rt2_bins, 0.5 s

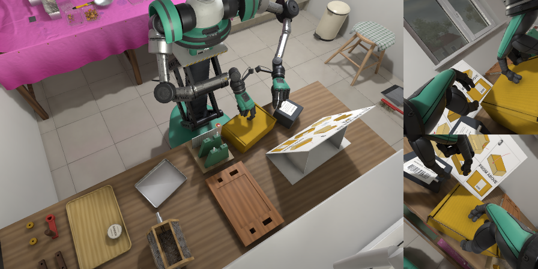R 422 22 891, -4 -1 -100, 98 21 -4, 57, tips 15 11 124, 24 85 125, 6 82 125, -10 40 66, -21 39 59. L 484 156 938, 57 -34 -75, -64 39 -66, 32, tips 15 -23 124, 24 -70 126, 6 -70 126, -10 -40 66, -21 -39 59. Base. Camera 969 -570 1883, -46 29 -84, 49 87 3

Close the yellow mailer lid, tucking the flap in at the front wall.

0 128 128 128 128 128 128 100 128 128 128 129 128 128 128 128 128 128 128 128 128 128 128 102 144 114 126 128 198 168 128 128 128 128 128 128 128 128 128 128 128 128 128 128 128 128 128 128
